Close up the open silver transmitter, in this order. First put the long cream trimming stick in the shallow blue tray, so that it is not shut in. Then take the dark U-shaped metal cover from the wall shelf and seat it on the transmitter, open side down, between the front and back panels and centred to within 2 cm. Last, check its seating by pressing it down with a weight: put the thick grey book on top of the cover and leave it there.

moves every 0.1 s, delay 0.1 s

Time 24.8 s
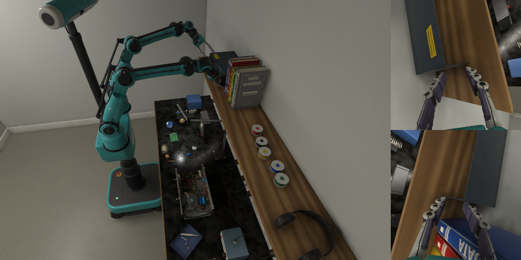C546 R545687544551572547576436514050e407644489 L528687633565571475424564486050e394649594

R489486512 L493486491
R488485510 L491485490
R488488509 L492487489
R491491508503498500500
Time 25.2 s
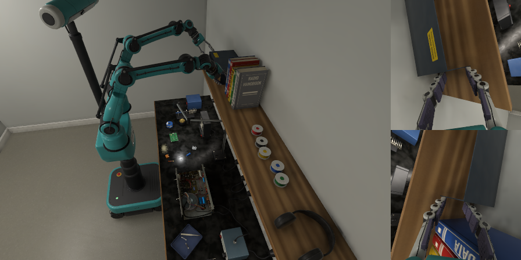C546 R544684545552572546576436515050e406643490 L526684633566572477425564486051e392648593

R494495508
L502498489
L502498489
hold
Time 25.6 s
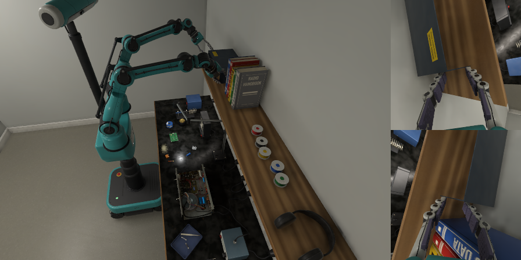C546 R543682545552572546575436515050e405643490 L525682633566572477425564486051e391647592

R493498508 L499497489
R488500507 L494499488
R483502506503499499500 L489502486498502498500
R477504504 L482504485
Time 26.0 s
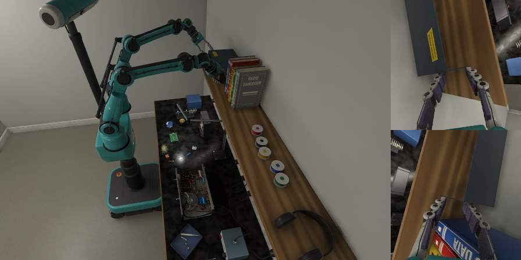C546 R542683545552572546575436515050e405643490 L525682633565572477425564486051e391647592

R472505503503499498500 L477505484
R469506503 L475505484498502498500
R470506503 L476506484
R474505504 L480505485
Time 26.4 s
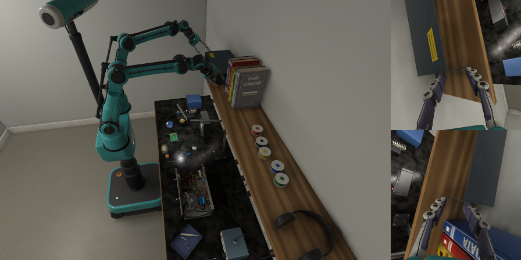C546 R536685544553571546574435515050e397639488 L518685632566571478425565486051e385643589

R479504504 L484504486
R485501501 L489501492
R491499497 L492499497
R496498493 L495498502
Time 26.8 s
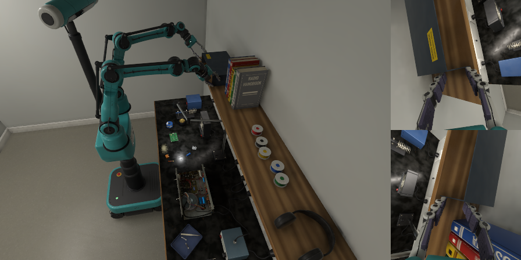C546 R530687543554571546574434515050e391637487 L513686631567571478426565486051e379641586

R499498490 L497498506
R505498491 L502498508
R510498495 L509498507
R519499500500500501500 L519498505
